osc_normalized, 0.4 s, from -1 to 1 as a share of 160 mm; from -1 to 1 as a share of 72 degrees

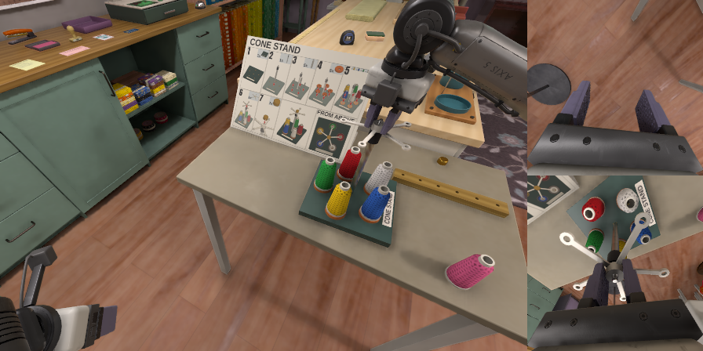R 442 -453 257, 0 0 -100, -97 -24 0, 23. L 455 164 79, 30 -12 -95, -41 -91 -1, 66. Base. Head -32 47. Camera 228 -42 526, 58 -36 -73, -53 -85 0

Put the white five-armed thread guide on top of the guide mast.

[0.000, -0.001, -0.010, 0.000, 0.000, 0.000, 0.16, 0.000, 0.000, 0.000, 0.000, 0.000, 0.000, -0.41, 0.000, 0.000, 0.000, 0.000, 0.000]
